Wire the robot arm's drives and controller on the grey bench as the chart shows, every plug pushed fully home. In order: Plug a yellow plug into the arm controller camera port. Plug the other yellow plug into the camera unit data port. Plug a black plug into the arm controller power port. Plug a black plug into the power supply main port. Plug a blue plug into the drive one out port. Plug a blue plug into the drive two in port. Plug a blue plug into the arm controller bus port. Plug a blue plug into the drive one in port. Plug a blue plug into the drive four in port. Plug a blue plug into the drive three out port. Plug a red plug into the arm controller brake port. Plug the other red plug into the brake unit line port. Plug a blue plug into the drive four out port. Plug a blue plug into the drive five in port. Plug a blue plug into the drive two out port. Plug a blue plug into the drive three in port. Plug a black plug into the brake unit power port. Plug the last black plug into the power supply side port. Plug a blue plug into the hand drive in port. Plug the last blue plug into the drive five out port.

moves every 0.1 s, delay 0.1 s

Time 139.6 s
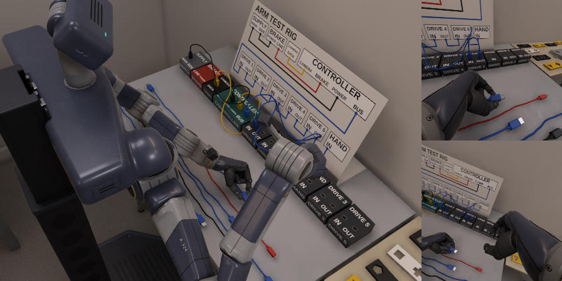C548 R544701409482594529585500553015t515526624i515568625m507543574r490541566l478539560e498705332 L520764437531577444413499451003t515466624i516442626m507454563r490457556l478458551e438751514

L498467504508514506500e531471514
L498468504509515505500e529469512
L498468503509515505500e526468510
L497468503508516504500e523468509
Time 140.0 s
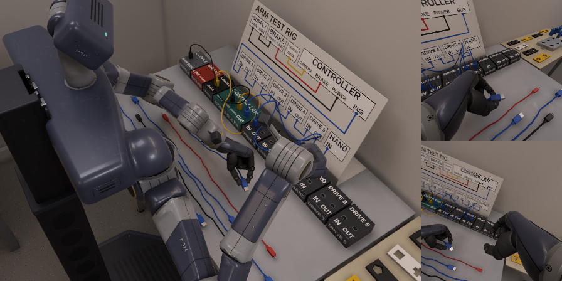C548 R544701409482594529585500553015t515526624i515568625m507543574r490541566l478539560e498705332 L519750439513585450405497470003t515466624i516442626m507454563r490457556l478458550e451739520

L497469504508517504500
L499471506508516503500
L501474507507516502500
L503478510507517501500
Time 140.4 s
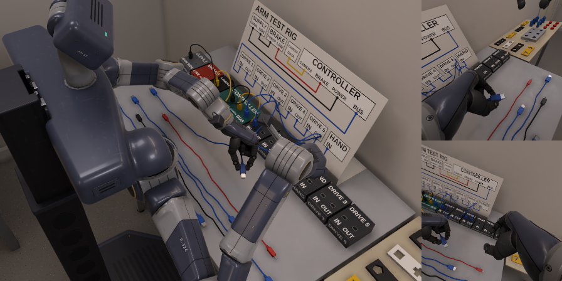C548 R544701409482594529585500553015t515526624i515568625m507543574r490541566l478539560e498705332 L519737441497592460400494494003t515466624i516442626m507454563r490457556l478458550e461725523

L504482514507517500500
L506486518507516499500
L508490520507516498500
L510493522507516496500e498488510
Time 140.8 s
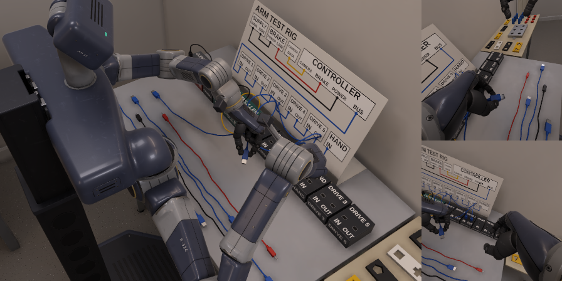C548 R544701409482594529585500553015t515526624i515568625m507543574r490541566l478539560e498705332 L521730448489595472402494519003t515466624i516442626m507454563r490457556l478458550e463717526

L512496524507516495500
L512498526507515494500
L511498526508514492500
L511498526508514491500t505471487
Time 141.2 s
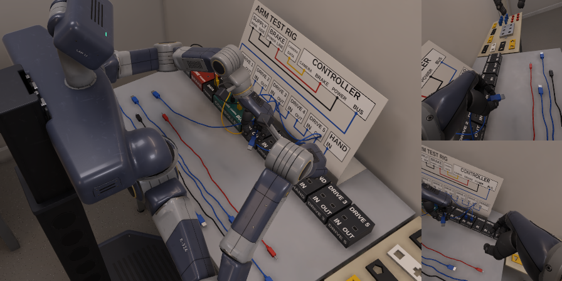C548 R544701409482594529585500553015t515526624i515568625m507543574r490541566l478539560e498705332 L527729459491599485409498541003t515466624i516442626m507454563r490457556l478458550e462713531

L511499526508513490500
L511499526509512489500
L510499526509511488500e490498511
L510500526509510488500
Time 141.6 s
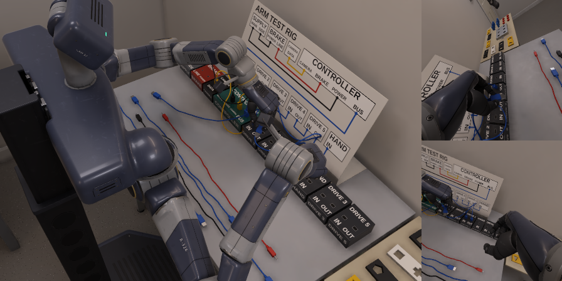C548 R544701409482594529585500553015t515526624i515568625m507543574r490541566l478539560e498705332 L533729471506600499419505558003t516466624i516442626m507454563r490457556l478458550e459712535

L509502524509509487500
L508505521510508487500
L507508518510507487500
L505513513510507486500
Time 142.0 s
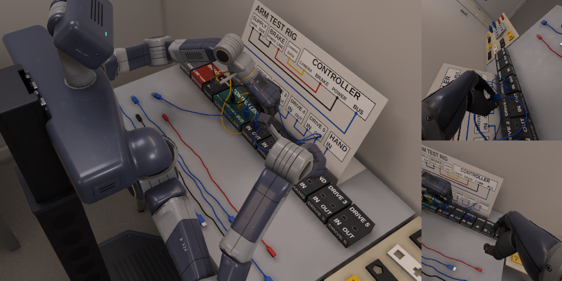C548 R543701409482594529585500553015t515526624i515568625m507543574r490541566l478539560e498705332 L538730482526596511429510570003t516466624i516442626m507454563r490457556l478458550e453714539

L503517510511506486500
L501520508511505487500
L500524505511505487500e483517503
L500527502512505487500
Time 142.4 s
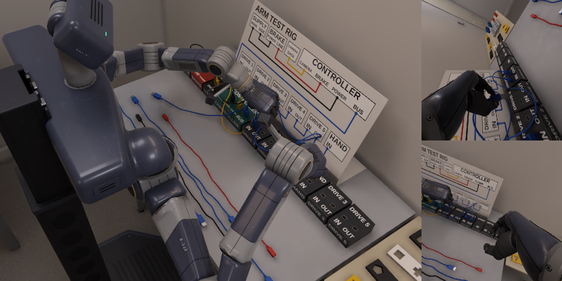C548 R543701409482594529585500553015t515526624i515568625m507543574r490541566l478539560e498705332 L541738487546586523438512578003t516466624i516442626m507454563r490457556l478458550e446721541

L499528501512504487500
L499530500511503488500
L500530501510502489500
L503527503506501494500
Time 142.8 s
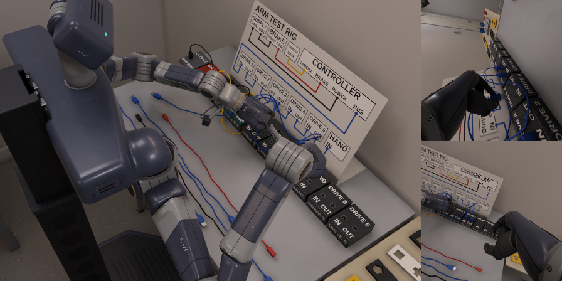C548 R543701409482594529585500553015t515526624i515568625m507543574r490541566l478539560e498705332 L542751487562570534445508583003t516466624i516442626m507454563r490457556l478458550e439731540

L505521504502501498500
L503512503
hold
hold
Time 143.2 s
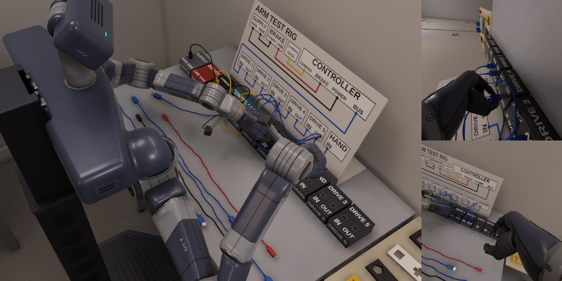C548 R544701409482594529585500553015t515526624i515568625m507543574r490541566l478539560e498705332 L544759489565566536446507584003t516466624i516442626m507454563r490457556l478458550e436736537

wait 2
L499500500
hold
L499501500
L499503500
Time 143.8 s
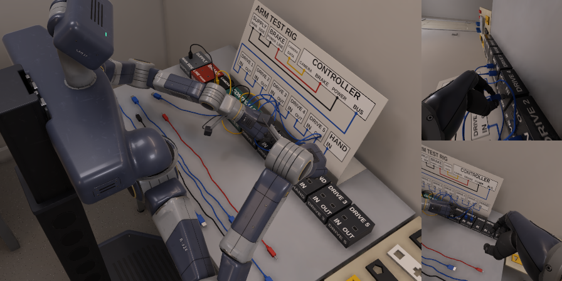C548 R544701409482594529585500553015t515526624i515568625m507543574r490541566l478539560e498705332 L544759489565567536446507584003t516466624i516442626m507454563r490457556l478458550e435736537

L499504500
L499504501
L499504501
hold
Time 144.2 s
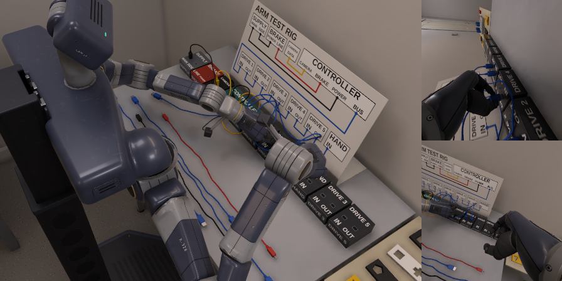C548 R543701409482594529585500553015t515526624i515568625m507543574r490541566l478539560e498705332 L544760488566566536446508584003t515466624i516442626m507454563r490457556l478458550e435737537

hold
Lt505467484i507534481
L499503502499500500500t505464482i508537479
L498506503497500499500t505463481i508538478
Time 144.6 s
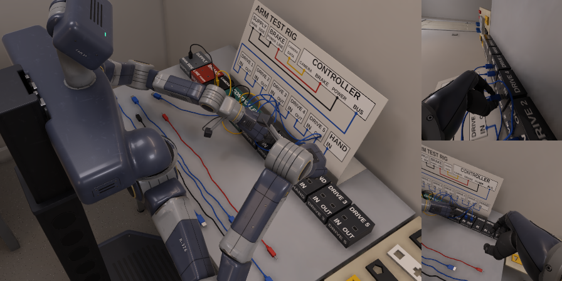C548 R543701409482594529585500553015t515526624i515568625m507543574r490541566l478539560e498705332 L544760488566566536446508584003t515466624i516442626m507454563r490457556l478458550e435737537

L498508503496500498500
L498509504496500497500
L498511505496499497500
L499514506497499498500t508465482
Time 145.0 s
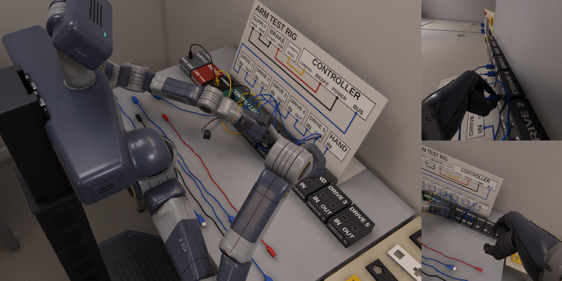C548 R543701408482594529585500553015t515526624i515568625m507543574r490541566l478539560e498705332 L544762489569565531447516584002t512464623i516441626m507454563r490457556l478458550e431739536

L499516506497500499500
Lt511467484i509540477
Lt508467483
L500510505
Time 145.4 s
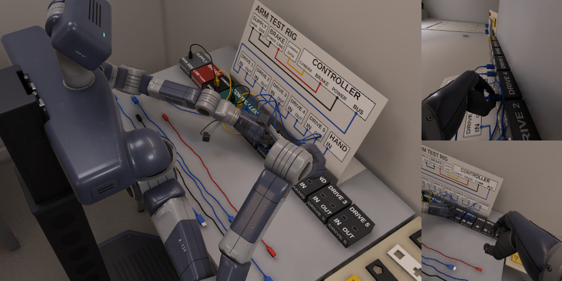C548 R543701408482594529585500553015t515526624i515568625m507543574r490541566l478539560e498705332 L544764489572564528449521583001t511462622i515439626m507454563r490457556l478458550e428741536

hold
L501508504501499503500t507475489i506533485
L502504501507499506500t503491498i502512497
L503499498512499509500t501501500i500499500
L502498498509500507500t500502500i499498500
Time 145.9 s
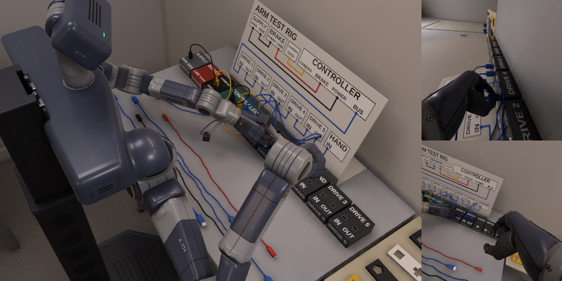C548 R543701409482594529585500553015t515526624i515568625m507543574r490541566l478539560e498705332 L544764489569565531447516584001t510463622i515438627m507455563r490457556l478458550e430741536

Lt500502499i499497499
L500498500501500500500t500502499i500496499
Lt502508500i500493499m500502504r500502503l500502504
L498499499t504509502i500495500m500503505r500503504l500501503
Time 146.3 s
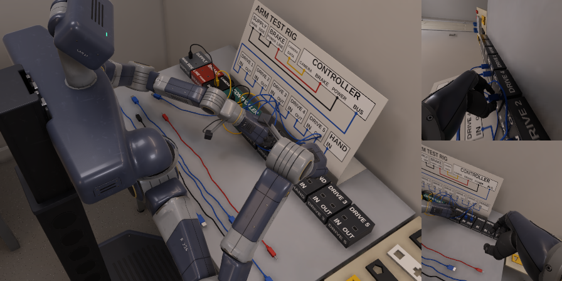C548 R544701409482594529585500553015t515526624i515568625m507543574r490541566l478539560e498705332 L544763489565566537447506584007t510467622i515436626m507455563r490457556l478458550e435738536

Lt504506502i500498500m500501505r500500505l501502505
R497501503 L498498500t502501501i500501500m500500506r500501503l501501503
R487505518503498501500 L493491497m500500503r500500502
R476510535506495502500 L487483494499499499500m500500502r500500502l500500502
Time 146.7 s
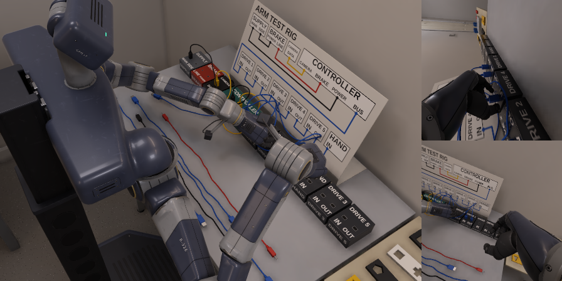C548 R543701409482594529585500553015t515526624i515568625m507543574r490541566l478539560e498705332 L544763488565566537447506584016t514475624i515431626m507457569r490459561l479460556e435738536

R472513542508495502500 L484474493497498498500m500500502r500500502e496500501
R472513542508495502500 L483466493495496497500r500500502l500500502e496501500
R472513541508495502500 L482460494491493495500m499500502r500500502l500500502e493508496
R473514541508495502500 L481458497488491493500m499500502r500500502e489514492
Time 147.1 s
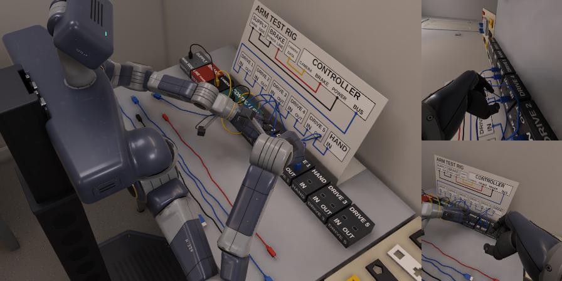C548 R532706426476590537581497559015t515526624i515568625m507543574r490541566l478539560e501713336 L538752485566566536444511582015t515474624i515432626m507457572r490459564l478461558e433739536

R472513542508495502500 L477461505486490492500m500499502l501500501e481517491
R472513542508495502500 L473466513485490492500r500501501
R472513541508495502500e511515519 L470472520485491493500
R472513541507495502500e512514520 L468476525485492494500
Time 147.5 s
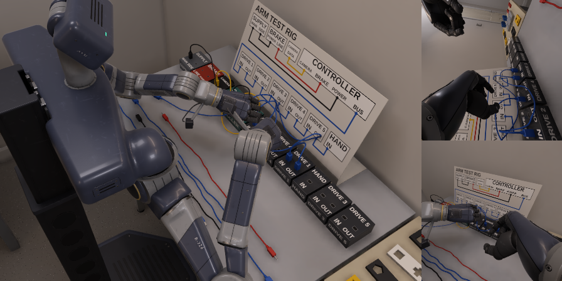C548 R520712445470584546576492564015t515526624i515568625m507543574r490541566l478539560e506721344 L528735486568566532436534569015t515474624i515432626m506457574r490459566l479461559e424746532

R473513541507495501500e513516524 L466481530485492494500
R473513542508495501500e512518527 L464484534484492495500
R473513542508495502500 L462486536483493497500
R473513541508495502500 L462487537483493498500
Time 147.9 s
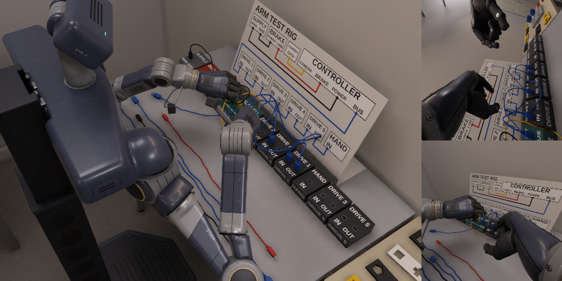C548 R508718464464577552571486569015t515526624i515568625m507543574r490541566l478539560e511727354 L514726499571566524432554549015t515474624i515432626m507456574r490460566l479461559e405753526

R473514541508496501500 L462488538483493499500
R474514541507496501500e502521534 L462488539483494500500e460492495
R474514541507495502500e500519534 L462488539483494502500e464487501
R475514542507495502500e496520534 L462488539482493504500
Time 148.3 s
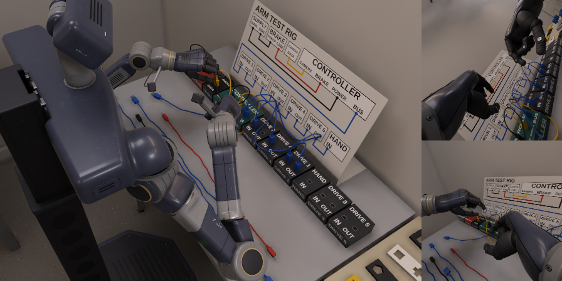C548 R496724483458570557566480573015t515526624i515568625m507543574r490541566l478539560e514737369 L497720516571569514430566526015t515474624i515432626m507456574r490460566l479461559e385753521

R475514542507495502500e493519534 L463487538483494506500
R474515541507494502500e492516533 L463487538484494508500
R475515541507494501500e494512533 L463487539484493509500e484481514
R475514542505494502500 L463486539485493509500e497488514
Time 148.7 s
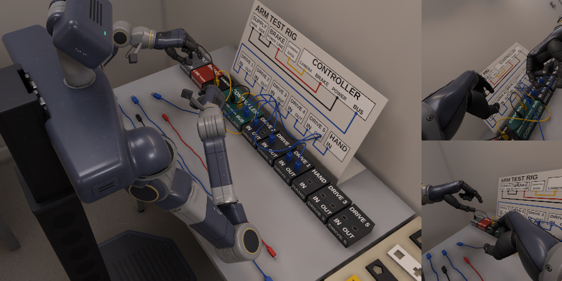C548 R484730502449562560559475577015t515526624i515568625m507543574r490541566l478539560e512744385 L480715533564577502423564502015t515474624i515432626m507456574r490460566l479461559e373745523

R476513542500495502500 L464486538486494510500e500486518
R476513543496497501500 L464486537487493512500e500481522
R476513542493500501500 L464486537487493513500
R476514540491502501500 L464486537488493513500
